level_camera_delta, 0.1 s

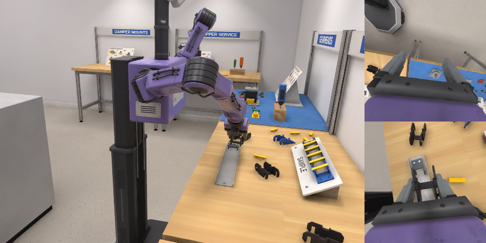R 258 443 1209, 23 76 61, 94 0 -35, 55. L 77 231 1881, 0 100 0, 22 0 97, 94. Base. Camera 537, 1 30 95, 100 -2 0

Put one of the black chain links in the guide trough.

R488513533501490500490 L500500500 B500500500
